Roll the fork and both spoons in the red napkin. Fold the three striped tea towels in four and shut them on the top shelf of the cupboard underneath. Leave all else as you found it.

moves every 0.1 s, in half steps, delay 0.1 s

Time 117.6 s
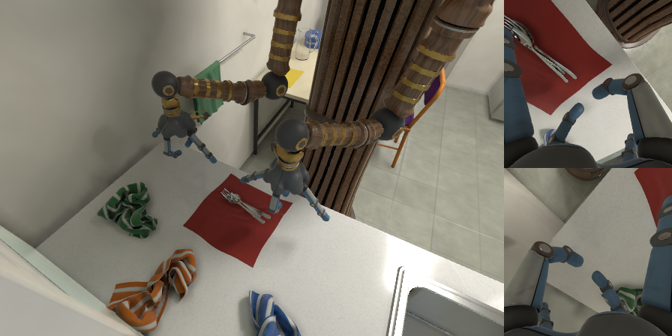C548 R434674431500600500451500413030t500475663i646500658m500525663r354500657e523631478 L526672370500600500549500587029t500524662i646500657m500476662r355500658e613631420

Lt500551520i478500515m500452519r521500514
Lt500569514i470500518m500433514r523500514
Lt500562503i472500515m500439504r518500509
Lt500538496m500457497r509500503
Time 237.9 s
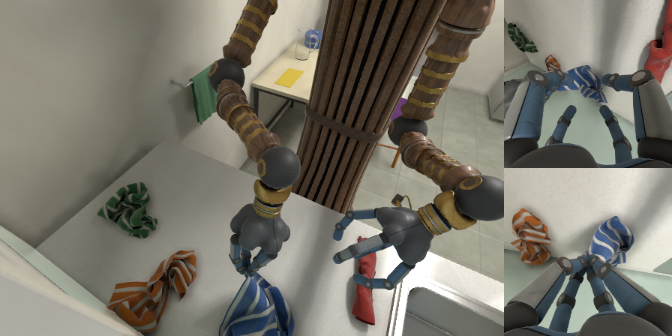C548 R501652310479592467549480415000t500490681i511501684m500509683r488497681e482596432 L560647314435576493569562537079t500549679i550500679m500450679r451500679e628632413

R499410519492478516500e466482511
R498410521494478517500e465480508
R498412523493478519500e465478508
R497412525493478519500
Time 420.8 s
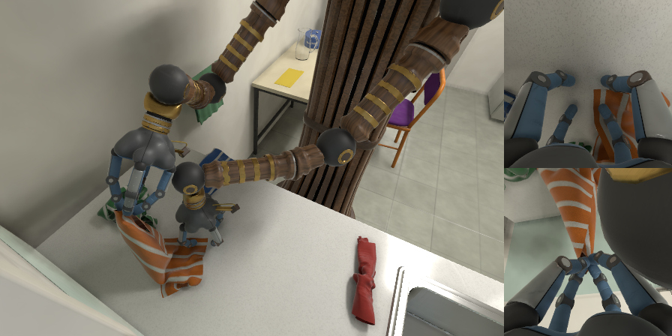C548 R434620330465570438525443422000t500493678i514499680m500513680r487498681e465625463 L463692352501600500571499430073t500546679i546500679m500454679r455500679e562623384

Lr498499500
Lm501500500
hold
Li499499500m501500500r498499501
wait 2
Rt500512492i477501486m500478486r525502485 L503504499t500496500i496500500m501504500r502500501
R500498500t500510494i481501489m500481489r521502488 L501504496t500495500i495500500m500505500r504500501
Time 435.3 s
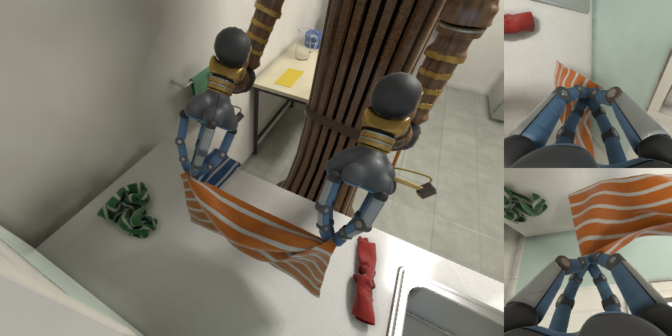C548 R468612353468574441524446419002t500492678i514499680m500514680r486498681e491622478 L543615311467574442536453419001t500510679i510501678m500489679r487496678e620631409

R517508534 L522508532
R520510544 L528508539
R521510546 L529510541
R519512546 L527510540
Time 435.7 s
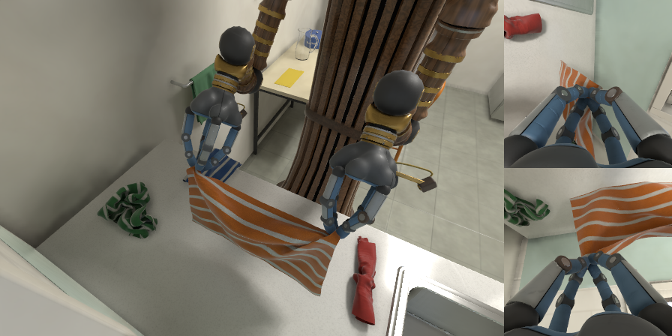C548 R471614360468574441524446419002t500492678i514499680m500514680r486498681e501627482 L547617317467574442536453419001t500510679i510501678m500489679r487496678e623632417

R520514544 L528512539
R520512544 L528512539
R520510544 L527512540
R520510544 L527512540
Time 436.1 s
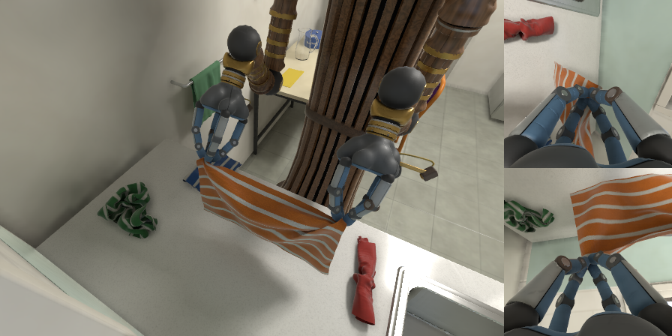C548 R474616370468574441524446419002t500492678i514499680m500514680r486498681e522632487 L553619326467574442536453419001t500510679i510501678m500489679r487496678e628632429

R519512541e610498499 L525510535
R516510536 L521508529
R512508526 L515506523
R504504517r511502494 L509504516
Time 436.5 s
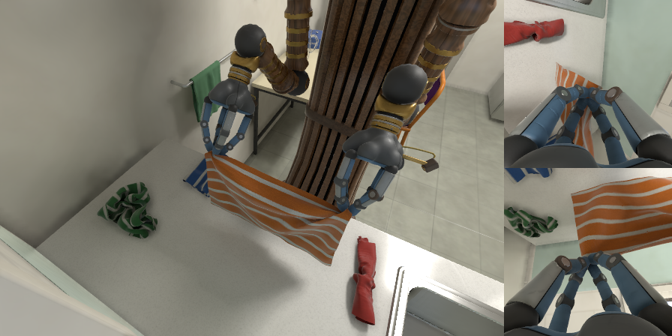C548 R478618377468574441524446419002t500492678i514499680m500514680r486498681e547632487 L558621332467574442536453419001t500510679i510501678m500489679r487496678e632631440

R501502509 L503502508
hold
hold
hold
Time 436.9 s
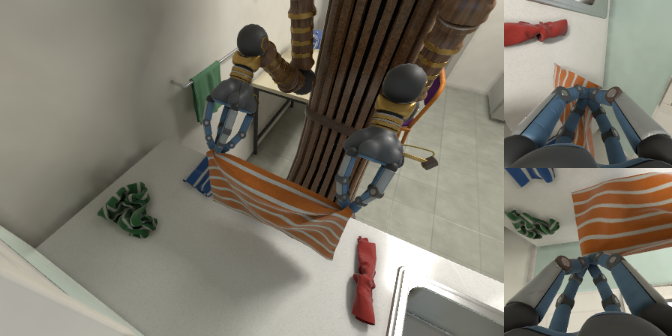C548 R479619380467574441524446419002t500492678i514499680m500514680r486498681e551631487 L559622335467574442536453419001t500510679i510501678m500489679r487496678e633631443

hold
hold
hold
hold
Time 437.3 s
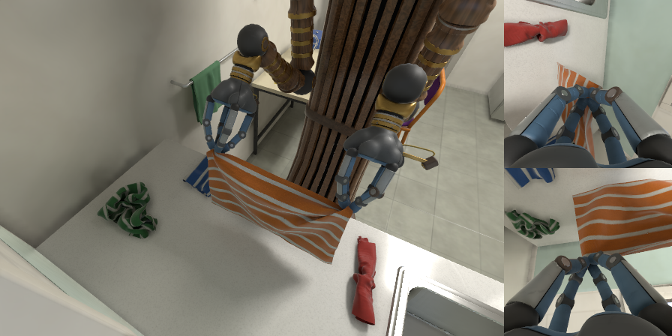C548 R479619380467574441524446419002t500492678i514499680m500514680r486498681e551631487 L559622335467574442536453419001t500510679i510501678m500489679r487496678e633631443

hold
hold
hold
hold
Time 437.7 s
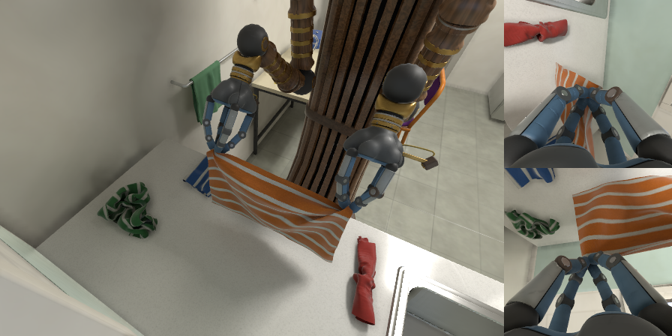C548 R479619380467574441524446419002t500492678i514499680m500514680r486498681e551631487 L559622335467574442536453419001t500510679i510501678m500489679r487496678e633631443

hold
hold
hold
hold
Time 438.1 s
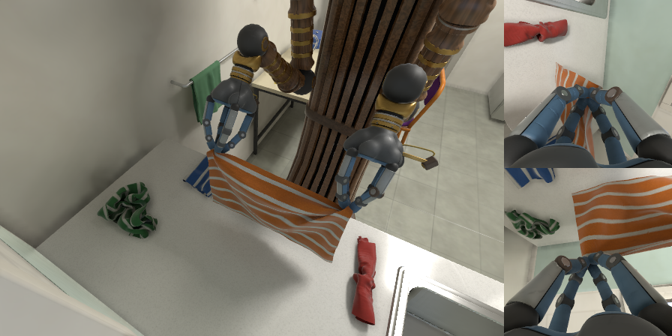C548 R479619380467574441524446419002t500492678i514499680m500514680r486498681e551631487 L559622335467574442536453419001t500510679i510501678m500489679r487496678e633631443

hold
hold
hold
hold
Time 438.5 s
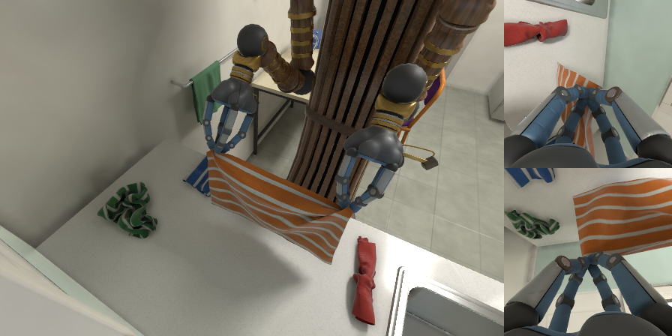C548 R479619380467574441524446419002t500492678i514499680m500514680r486498681e551631487 L559622335467574442536453419001t500510679i510501678m500489679r487496678e633631443

hold
hold
hold
hold
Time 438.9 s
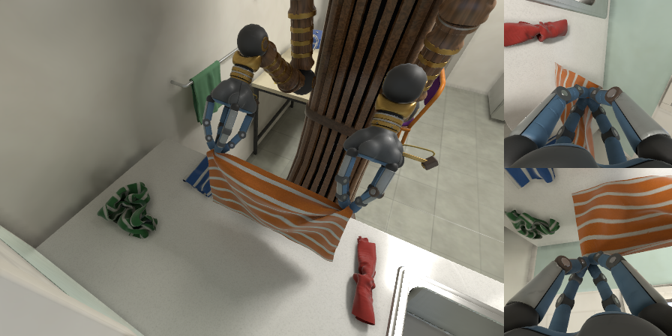C548 R479619380467574441524446419002t500492678i514499680m500514680r486498681e551631487 L559622335467574442536453419001t500510679i510501678m500489679r487496678e633631443

hold
hold
hold
hold
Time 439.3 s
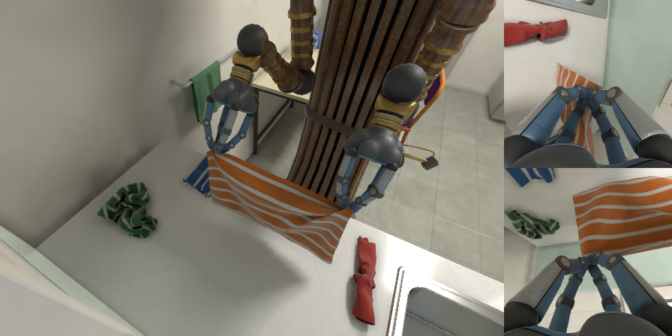C548 R479619380467574441524446419002t500492678i514499680m500514680r486498681e551631487 L559622335467574442536453419001t500510679i510501678m500489679r487496678e633631443

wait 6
R503506508 L505506508
R505516515 L509514516
R509526523 L512522524
R510534525 L514530525e533490536
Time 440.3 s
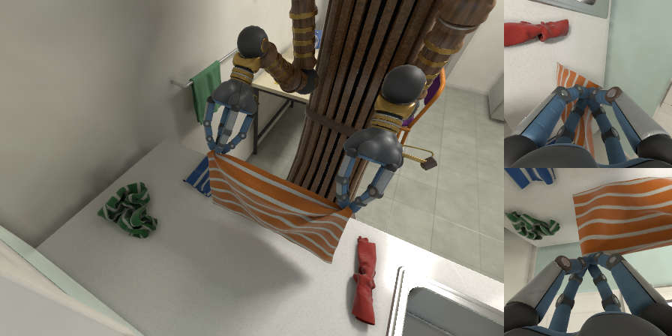C548 R479621381468574441523446419002t500492678i514499680m500514680r486498681e556630488 L560624336467574442536453419001t500510679i510501678m500489679r487496678e635630446

R505540515 L506536511
R498540499 L495538492r522504486
R489536483e503498497 L486534475
R480530473 L481528467
